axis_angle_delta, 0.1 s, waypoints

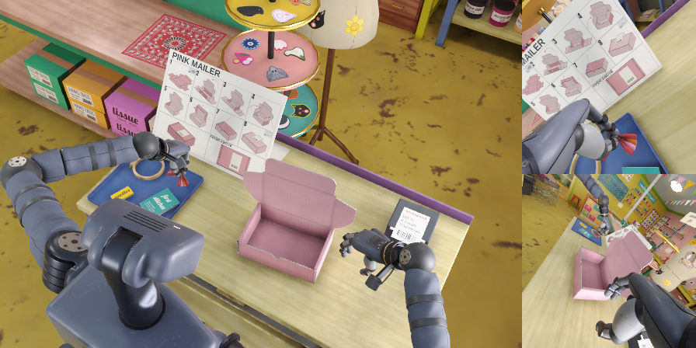R 520 -211 1026, 6 16 -99, 32 93 17, 46, tips 15 17 124, 24 77 125, 6 78 125, -10 40 66, -22 39 59. L 561 384 931, 0 0 -100, -100 -3 0, 0, tips 14 -33 125, 24 -46 124, 7 -48 126, -10 -43 56, -22 -42 51. Base. Camera -199 -405 2190, 54 35 -76, 56 -83 1

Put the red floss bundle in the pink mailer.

right position: 0.0 -0.1 0.0; rotation: -0.17 0.00 0.98 0.6; gripper: 4.6; thumb: 0.0 0.0 0.0; index: -0.1 0.0 0.0; ring: 0.0 0.0 0.0; little: 0.0 0.0 0.0
left position: -0.6 -5.2 3.4; rotation: 0.01 0.00 -1.00 13.4; thumb: 0.2 -1.4 -0.4; index: -0.3 0.5 -0.2; middle: -0.1 0.6 -0.3; ring: 0.0 0.1 0.0; little: 0.1 0.1 0.0
base: 0.0 0.0 0.0
